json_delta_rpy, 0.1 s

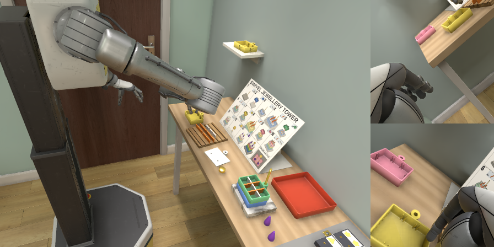R 538 76 872, 0 0 -100, 100 -1 0, 3, tips 16 37 134, 17 65 135, 7 47 80, -11 43 71. L 246 311 833, 13 5 -99, -99 5 -13, 104, tips 9 10 133, 25 -112 135, 7 -113 135, -11 -113 131. Base. Camera 101 -895 1550, 31 75 -58, 94 -33 6

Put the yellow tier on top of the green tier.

{"right": {"grip": 0.08, "thumb": {"thumb_x": -1.1, "thumb_y": -5.5, "thumb_z": 1.0}, "index": {"index_x": 0.0, "index_y": 7.0, "index_z": 1.5}, "middle": {"middle_x": -0.4, "middle_y": 0.5, "middle_z": 6.4}}}
